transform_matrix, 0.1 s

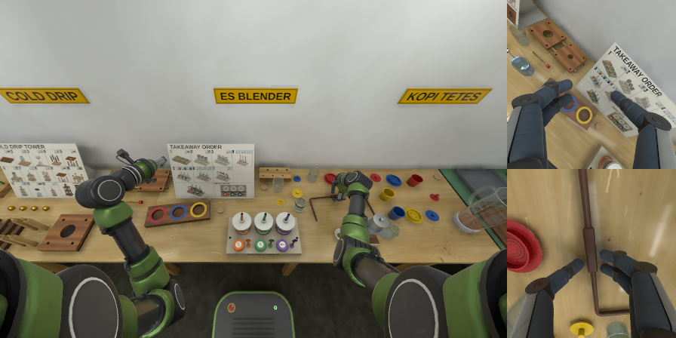R 620 -436 24, 0 0 -100, -99 -11 0, 23, tips 0 -20 145, 12 20 147, -12 20 147. L 525 364 364, 63 25 -74, 59 -77 25, 55, tips 0 37 145, 12 -35 147, -12 -35 147. Base. Head 0 52. Camera 109 -1 896, 62 0 -79, 0 -100 0
right matrix: 0.114 -0.993 -0.004 0.620 -0.993 -0.114 0.000 -0.436 0.000 0.004 -1.000 0.024; gripper: 0.023; thumb: 0.000 -0.020 0.145; index: 0.012 0.020 0.147; middle: -0.012 0.020 0.147
left matrix: 0.503 0.592 0.630 0.525 0.594 -0.766 0.246 0.364 0.628 0.250 -0.737 0.364; gripper: 0.055; thumb: 0.000 0.037 0.145; index: 0.012 -0.035 0.147; middle: -0.012 -0.035 0.147
base: 0.000 0.000 0.000
head: -0.001 0.901

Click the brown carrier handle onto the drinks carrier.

right matrix: 0.114 -0.993 -0.002 0.620 -0.993 -0.114 -0.001 -0.436 0.001 0.002 -1.000 0.016; gripper: 0.014; thumb: 0.000 -0.015 0.145; index: 0.012 0.015 0.147; middle: -0.012 0.015 0.147
left matrix: 0.503 0.592 0.629 0.525 0.594 -0.766 0.246 0.364 0.628 0.250 -0.737 0.364; index: 0.012 -0.036 0.147; middle: -0.012 -0.036 0.147
